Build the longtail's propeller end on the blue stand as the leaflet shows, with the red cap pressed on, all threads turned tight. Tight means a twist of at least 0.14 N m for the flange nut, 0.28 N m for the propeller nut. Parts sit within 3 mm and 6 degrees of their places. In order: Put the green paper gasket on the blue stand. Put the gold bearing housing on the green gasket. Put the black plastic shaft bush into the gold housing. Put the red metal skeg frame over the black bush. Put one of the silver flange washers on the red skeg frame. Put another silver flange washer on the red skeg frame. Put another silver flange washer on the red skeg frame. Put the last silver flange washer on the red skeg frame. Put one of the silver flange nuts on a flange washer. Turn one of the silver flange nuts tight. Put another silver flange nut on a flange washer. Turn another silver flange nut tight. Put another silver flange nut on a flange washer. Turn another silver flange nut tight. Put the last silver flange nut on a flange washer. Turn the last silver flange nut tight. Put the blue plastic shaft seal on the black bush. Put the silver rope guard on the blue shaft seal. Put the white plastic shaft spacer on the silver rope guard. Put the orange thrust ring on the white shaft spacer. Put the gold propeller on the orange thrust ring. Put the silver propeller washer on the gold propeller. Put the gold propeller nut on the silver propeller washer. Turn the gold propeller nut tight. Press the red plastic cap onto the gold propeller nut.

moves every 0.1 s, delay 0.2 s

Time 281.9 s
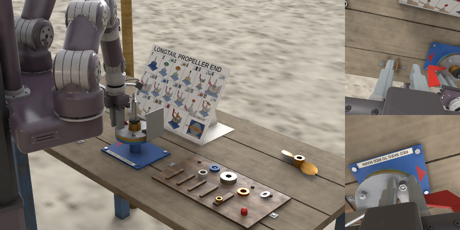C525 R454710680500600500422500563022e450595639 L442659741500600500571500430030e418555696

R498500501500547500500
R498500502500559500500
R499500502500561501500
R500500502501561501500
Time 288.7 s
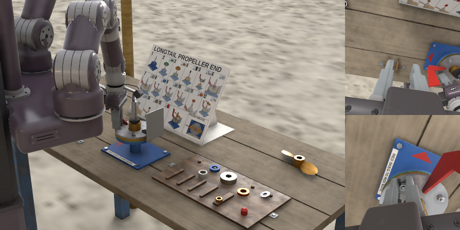C525 R454710681500600500543500590013e449597640 L442659741500600500571500430030e418554696

R500499499501513500500
hold
R500499499500500500500
hold
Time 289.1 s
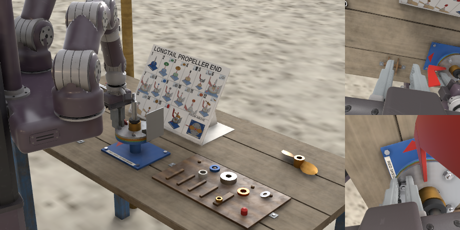C525 R454710682500600500576500565013e449597640 L442659741500600500571500430030e418554696

hold
R499499498500476500510
R499499497500451500509
R499499496501440499500
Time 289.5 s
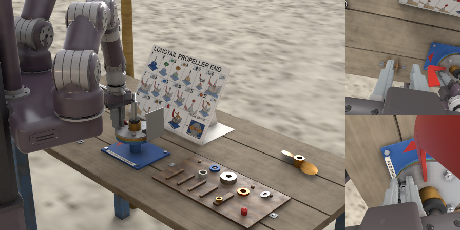C525 R454710682500600500574500567013e449597640 L442659741500600500571500430030e418554696

R499499496501439499500
R499499496500440499500
R499499496500440499500
R500499496500439500500
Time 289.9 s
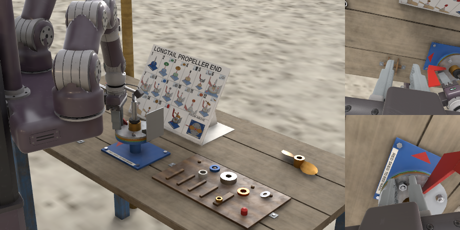C525 R454710681500600500496500600022e449596640 L442659741500600500571500430030e418554696

R501499496500443500500
R501500497500465500500
R500500498500491500478
R499499500500522500500
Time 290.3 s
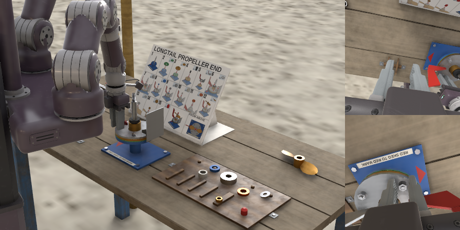C525 R454710680500600500422500563022e449596639 L442659741500600500571500430030e418554696

R498499501501547500500
R498499502501559500500
R499499502500561501500
R500499502500561501500
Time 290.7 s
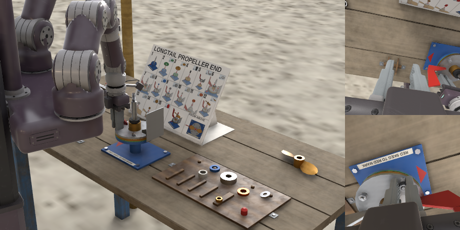C525 R454711680501600500456500590014e449596640 L442659741500600500571500430030e418554696

R500499502500560501500
R501499502500560500500e500504498 Le501501501
R501499502500557500500
R501499501500536500500
